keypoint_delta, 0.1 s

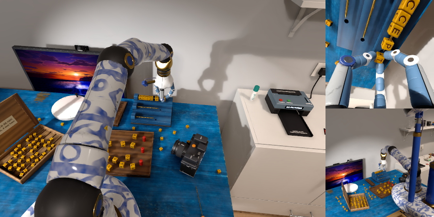R 25 635 767, 3 100 8, 19 -8 98, 18, tips 0 -16 146, 16 9 146, -14 9 146. Base. Camera 731, 2 68 73, 100 -3 0

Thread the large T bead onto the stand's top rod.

R490500501503498515497501486t500502499i494498497m505499498
